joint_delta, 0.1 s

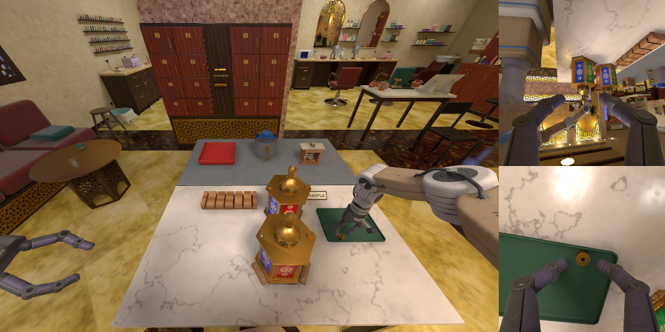R joints 75 40 -119 49 -55 18 17, 404 -464 45, -7 4 -100, 0 100 4, 41, tips 0 -29 146, 0 29 146. L joints 69 90 -74 110 -54 46 -51, 304 327 320, 9 -82 -57, 99 11 0, 49, tips 0 33 146, 0 -32 147. Torso joints 621. Base. Camera 101 -12 702, 77 -12 -63, -15 -99 0

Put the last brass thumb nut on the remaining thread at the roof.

R489491501487506502505495t500503499i500496499 L500500500500500500500501t500500500i500499500 B500500500
